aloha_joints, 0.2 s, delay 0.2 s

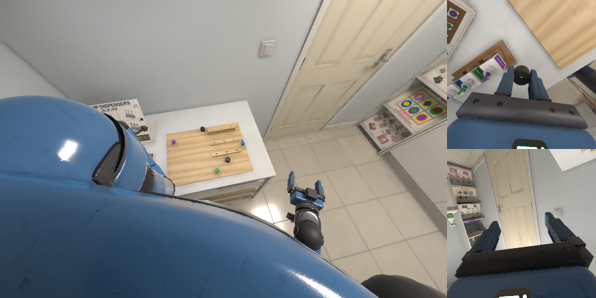R joints -3 -42 143 -1 -30 1, 392 -203 315, 94 4 -34, -4 100 0, 94. L joints 64 10 101 0 -111 97, 258 585 170, 0 0 -100, -32 -95 0, 32. Torso joints 800. Base. Camera 90 26 908, 44 19 -88, 40 -92 0
[1.122, 0.177, 1.764, 0.004, -1.940, 1.700, 0.34, -0.049, -0.738, 2.490, -0.020, -0.531, 0.021, 1.00, 0.800, 0.000, 0.000, 0.000]

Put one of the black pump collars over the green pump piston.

[1.237, 0.389, 1.564, 0.004, -1.952, 2.290, 0.00, -0.049, -0.739, 2.490, -0.021, -0.531, 0.022, 1.00, 0.800, 0.000, 0.000, 0.000]
